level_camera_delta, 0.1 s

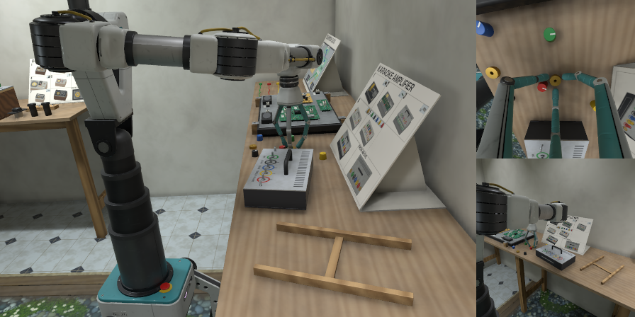R 138 456 1162, 0 100 -1, 73 0 -68, 33, tips 0 -23 199, 20 11 200, -20 11 199. Base. Camera 471, -3 38 92, 100 9 0

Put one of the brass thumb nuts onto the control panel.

R499506500500500500501t500500500i500500500m500501500 B500500500
